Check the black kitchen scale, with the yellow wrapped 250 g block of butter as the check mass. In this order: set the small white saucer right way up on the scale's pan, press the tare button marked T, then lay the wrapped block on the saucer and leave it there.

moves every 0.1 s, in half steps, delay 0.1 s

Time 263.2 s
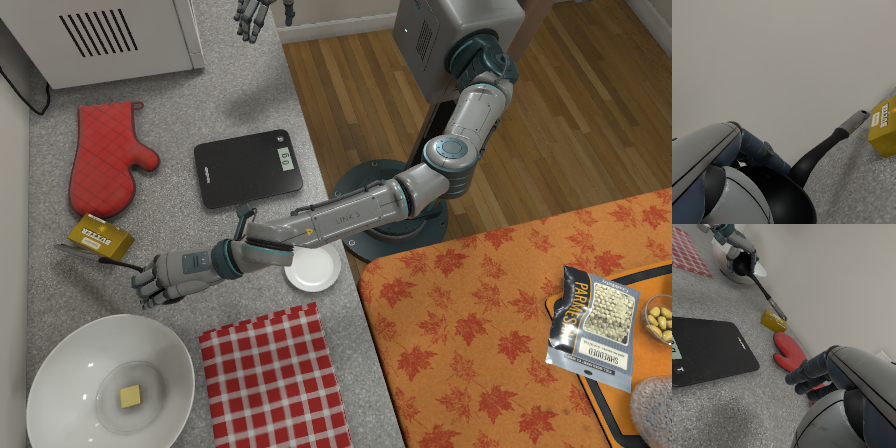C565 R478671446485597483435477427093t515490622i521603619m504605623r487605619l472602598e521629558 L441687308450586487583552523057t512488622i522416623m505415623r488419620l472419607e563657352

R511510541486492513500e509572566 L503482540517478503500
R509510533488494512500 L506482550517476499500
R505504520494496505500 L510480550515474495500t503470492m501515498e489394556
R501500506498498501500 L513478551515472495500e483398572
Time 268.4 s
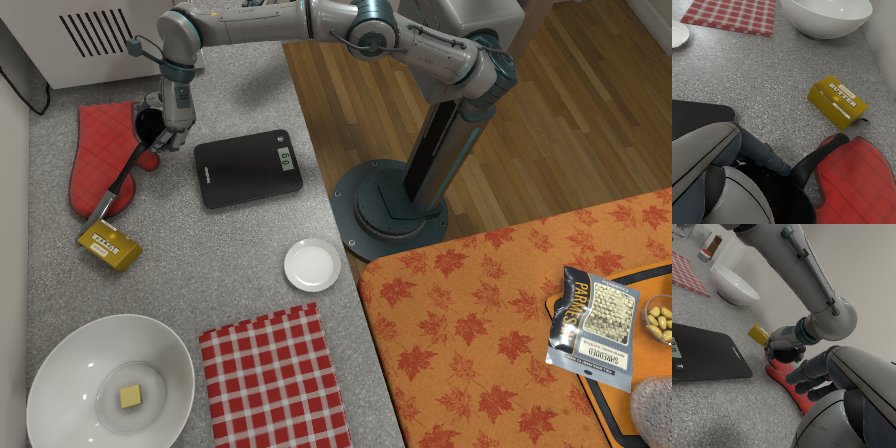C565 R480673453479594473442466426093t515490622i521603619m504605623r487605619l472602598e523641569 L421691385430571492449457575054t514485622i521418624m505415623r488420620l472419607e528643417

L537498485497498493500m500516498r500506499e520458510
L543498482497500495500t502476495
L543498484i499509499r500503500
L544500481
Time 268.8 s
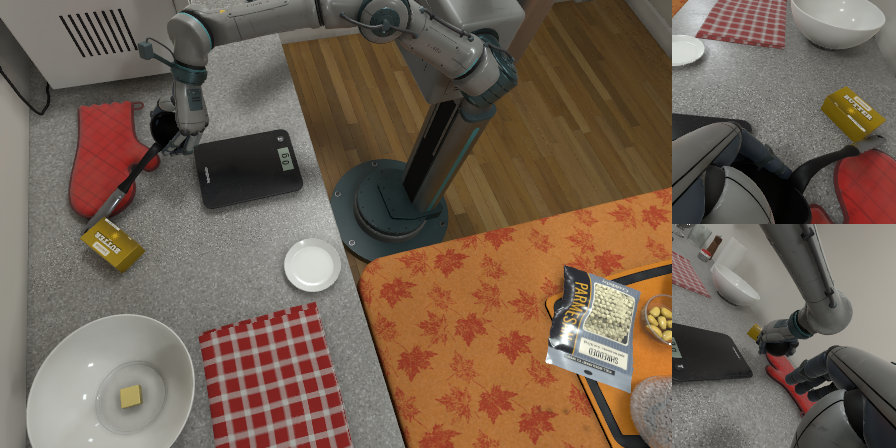C565 R480673453479594473442466426093t515490622i521603619m504605623r487605619l472602598e523641569 L430691382432572491448460576048t514483621i521422624m505417623r487422619l472419607e533632420

L544502481t503476494r500501500
L546500481t504480496i499505500m500508499r500498500e530462497
L543498482t502490499i500499500m500505499r500499500e528466494
L543500482t501497501i500495500r500501500
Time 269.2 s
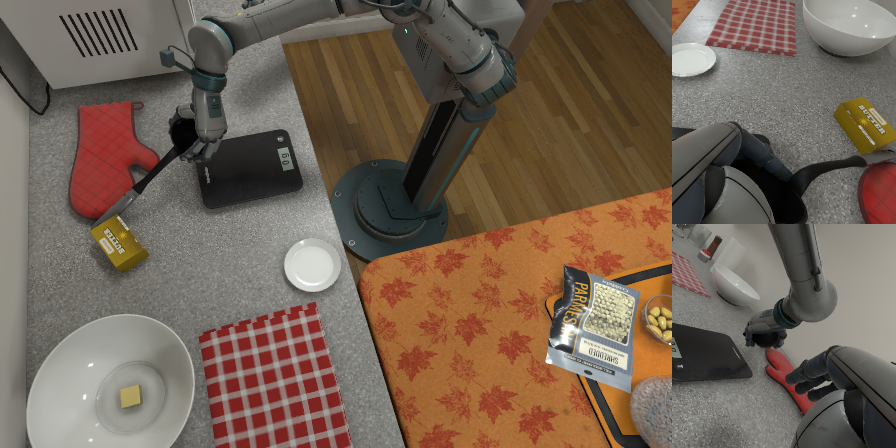C565 R480673452479594473442466426093t515490622i521603619m504605623r487605619l472602598e523641569 L439691379432572491448460576043t516479620i521425623m504417623r487421620l472419607e540623420

L543500482t500503502i500493500m500504500
L537500485t500504501r501500500
L528500489t501500500i500498500m500504499
L516500492t502490499i500505500m500507499r500499500
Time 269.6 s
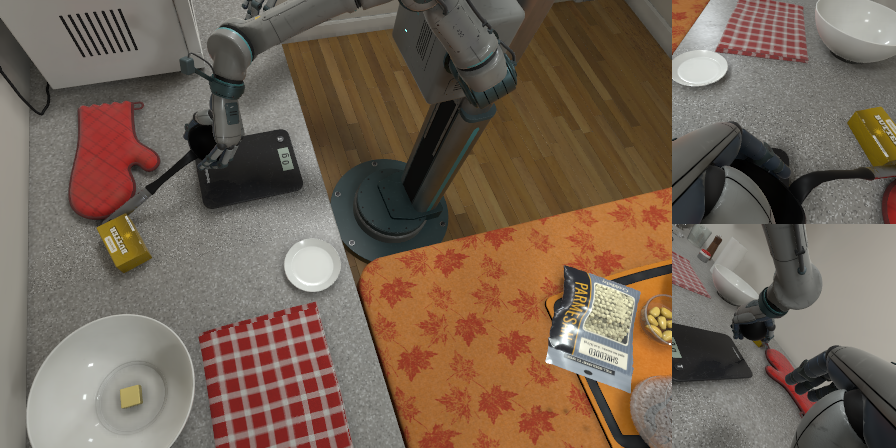C565 R480673452479594473442466426093t515490622i521603619m504605623r487605619l472602598e523641569 L447691376432573492448460575052t515485622i521418623m504418623r488422620l472419607e545618421

L505498497499498498500t502481496i500510500m500509498r500501500
Lt502479496i500510500m500509499
Lt502478495i500515497m500518497r500504499l500504501
L500502500499500498500t501486498i500507499m500511499l500506501
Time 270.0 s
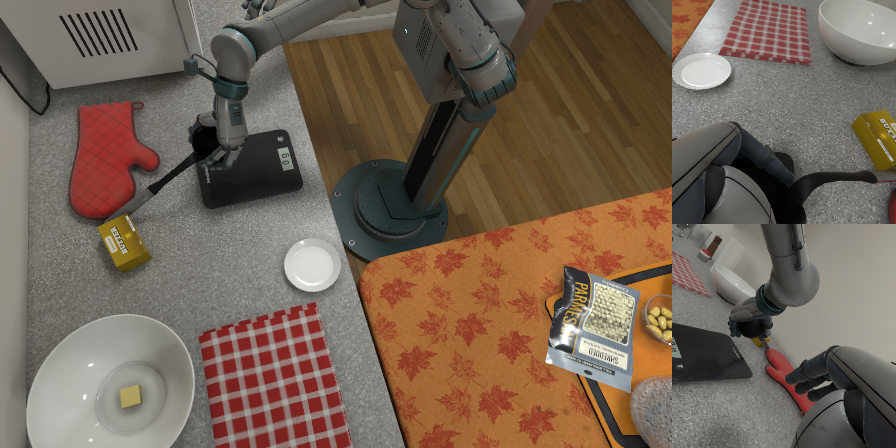C565 R480673453479594473441466426093t515490622i521603619m504605623r487605619l472602598e523641569 L448691376432573491448460575040t517479620i521429623m504418623r488423620l472420607e545618421

L504508500497502493500t500496500i500499500m500504500r500501500l500501500
L507514501494506487500t500502500i500494501m501498500r500497501l500495499
L511518504491510485500t500502500i499494501m501497500r500496501
L515522504488512479500t500499500i499497500m501500500r500498500l500498500e494506496
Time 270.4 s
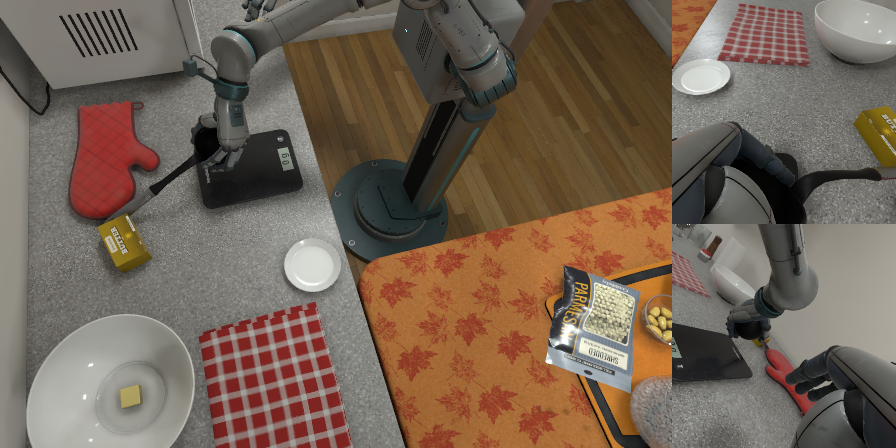C565 R480673452479594473442466426093t515490622i521603619m504605623r487605619l472602598e523641569 L449694376437577491449468580046t516482621i521425624m504416623r487421620l472419607e545619422

L515524504485512478500t500501500i499497500m500499500r500498500l500498500e492506493
L514528502485514478500t500502500i500497499r500498500e492506493
L515530504486516475500m500499500r500498500e492506493
L515528504486518475500i500498499e494508496
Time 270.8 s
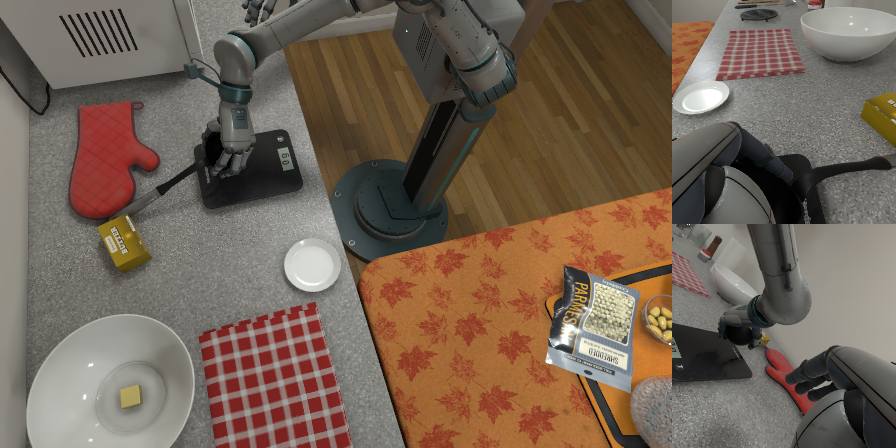C565 R480673452479594473442466426093t515490622i521603619m504605623r487605619l472602598e523641569 L453700377450586489455485588051t516484621i521422623m504414623r487418620l472417606e543620420

L515524504486516480500e495506504
L515524504485516483500t499504501m500504499r501499499e496504500
L512520503487514486500t499500501i500502500m500501499r500500499l500505501e496502497
L510516502489510492500t500497500i500503500m500501500l500504501e497502499
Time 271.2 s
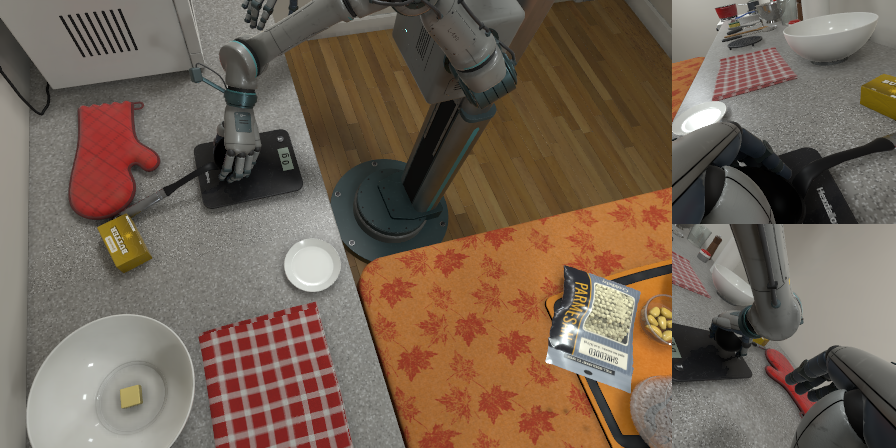C565 R480673453479594473442466426093t515490622i521603619m504605623r487605619l472602598e523641569 L457705378461591486465500594053t515487622i521421623m504416623r488417619l472418606e542621420

L504506500494506496500t500497499i500501500m500499500r500500501l500501500
Lt501500499i500498500m500498501r500499501l500496499
Lt500504500i500495500m500496500r500497501l501496499
L500500500t500506500i500494500m500494500r500495500l500493498
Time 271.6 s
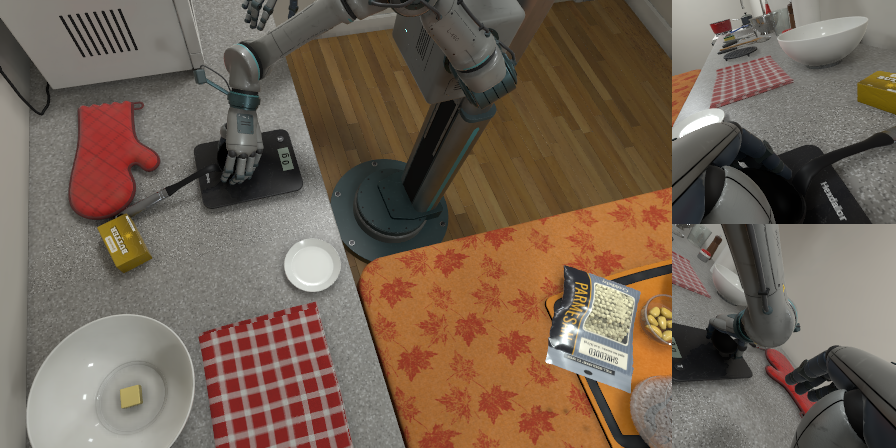C565 R480673452479594473442466426093t515490622i521603619m504605623r487605619l472602598e523641569 L457706378462591484468503595054t516486621i521420623m504413623r487416620l472417606e542621420

Lt500518501i500483499m500484500r500483499l500485494
Lt499531497i500477495m500479497r500475497l500480491
Lt499523498i500480495m500484498r500482497
Lt499510498i500488495m500492498
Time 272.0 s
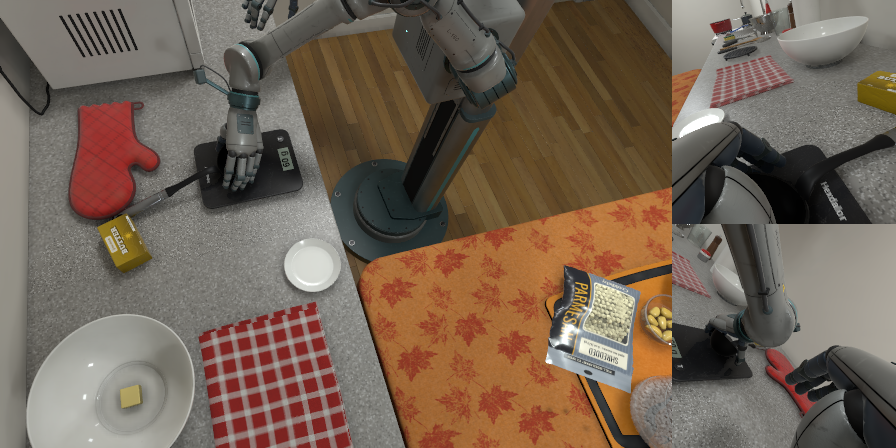C565 R480673452479594473442466426093t515490622i521603619m504605623r487605619l472602598e523641569 L457706378462591484468503595093t515514620i521397619m504393621r487393618l472398598e542621420

Lr500497499l500497498
hold
L500496500501504497500r500499500
L500492500502508495500
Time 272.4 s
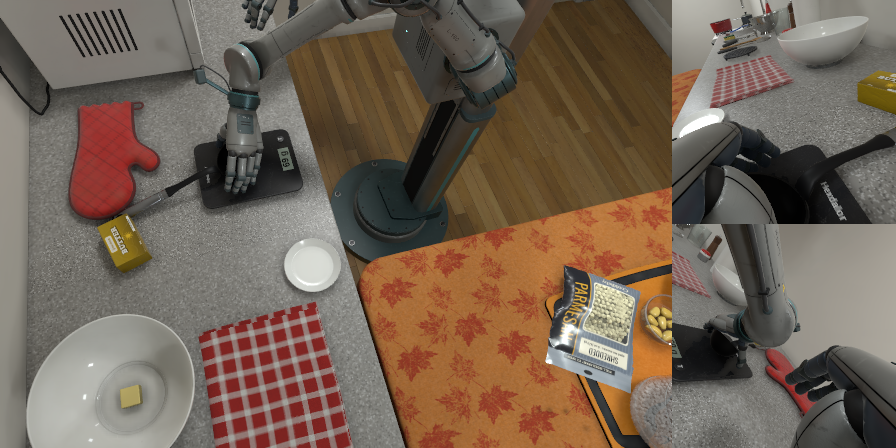C565 R480673453479594473442466426093t515490622i521603619m504605623r487605619l472602598e523641569 L457705378463592486470503595093t515514620i521392616m504391621r487390617l472395596e542621420

L500488500504512489500
L501488497504518485500
L501486497506524484500
L503486501508526483500
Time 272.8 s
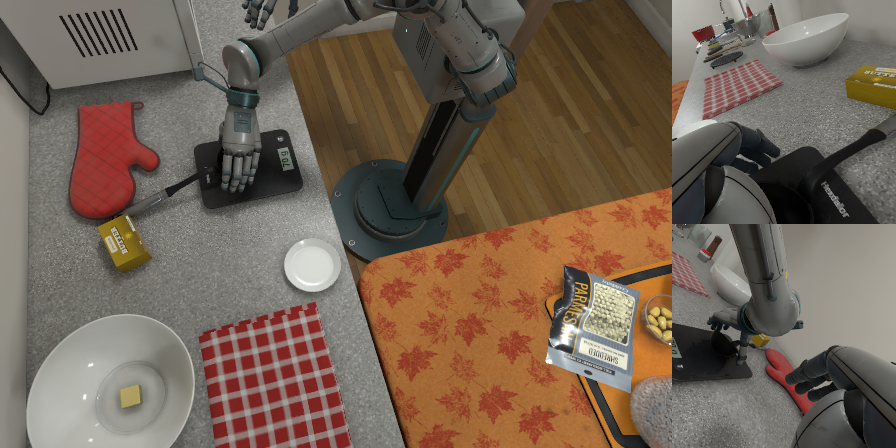C565 R480673453479594473442466426093t515490622i521603619m504605623r487605619l472602598e523641569 L458703378470595493482502598093t515514620i521392616m504391621r487390617l472395596e545618414

L503486501505526482500
L501490502505524482500
L501492502506520484500
L503496501505518487500
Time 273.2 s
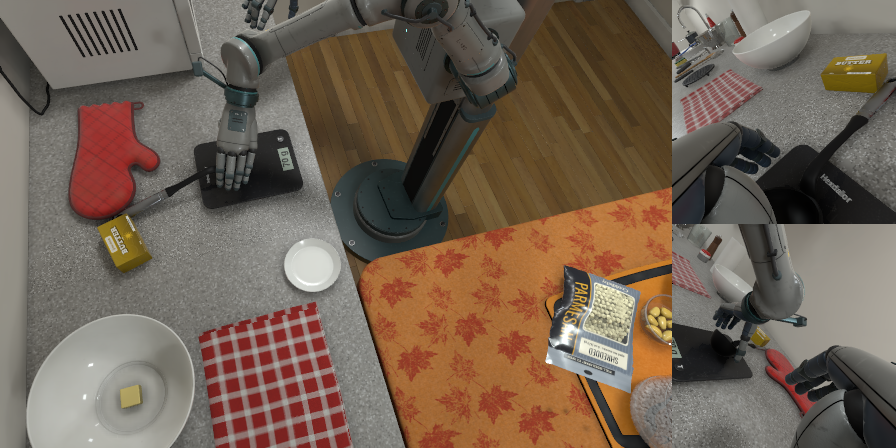C565 R480673453479594473442466426093t515490622i521603619m504605623r487605619l472602598e523641569 L458701379482598502501498600093t515514620i521392616m504391621r487390617l472395596e547617408

L502498499503510492500
L500498500e502502486
Le502502490
hold
